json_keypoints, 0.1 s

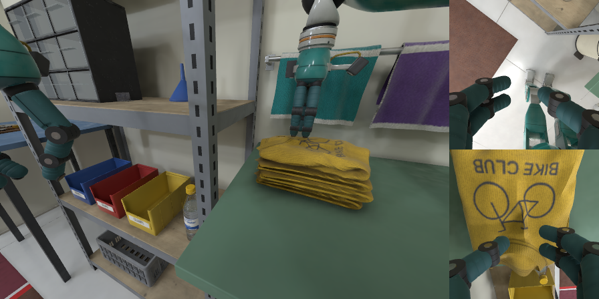R 530 -184 994, 0 -1 -100, -88 47 0, 33, tips 0 -25 146, 12 25 147, -12 24 147. L 363 220 987, 0 0 -100, 14 -99 0, 29, tips 0 24 145, 12 -23 146, -12 -23 146. Base. Head -2 22. Camera 201 -3 1075, 93 -3 -37, -3 -100 0
{"right": {"points": [529.8, -183.3, 1114.2, 553.1, -196.5, 994.3, 506.7, -171.8, 994.1], "thumb": [0.0, -25.2, 145.8], "index": [11.5, 24.6, 146.6], "middle": [-11.5, 24.4, 146.8]}, "left": {"points": [362.6, 219.4, 1107.4, 366.4, 195.3, 987.3, 359.6, 244.3, 987.5], "thumb": [0.0, 23.9, 145.3], "index": [11.5, -22.7, 146.3], "middle": [-11.5, -22.6, 146.4]}, "base": [0.0, 0.0, 0.000], "head": [-0.033, 0.383]}

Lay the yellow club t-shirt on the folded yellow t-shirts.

{"right": {"points": [530.0, -184.2, 1091.2, 553.0, -197.5, 971.2, 506.7, -172.8, 971.1], "thumb": [0.0, -25.3, 145.7], "index": [11.5, 24.0, 146.5], "middle": [-11.5, 24.8, 146.8]}, "left": {"points": [362.4, 219.3, 1107.0, 366.2, 195.2, 986.9, 359.4, 244.4, 987.1], "thumb": [0.0, 24.6, 145.4], "index": [11.5, -22.6, 146.2], "middle": [-11.5, -22.7, 146.3]}, "base": [0.0, 0.1, 0.000]}
